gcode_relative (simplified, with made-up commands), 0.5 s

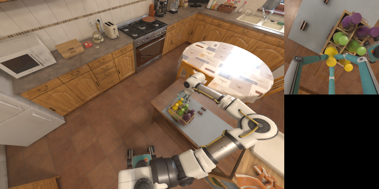R 536 -446 194, 0 2 -100, -56 83 2, 18, tips 0 -16 198, 13 8 198, -13 8 198. Base. Camera 141 -19 980, 54 -6 -84, -13 -99 -1

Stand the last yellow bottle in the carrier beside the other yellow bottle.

G91 G1 X0.1 Y-0.2 Z-13.4 A0.0 B0.0 C0.0 S24.5
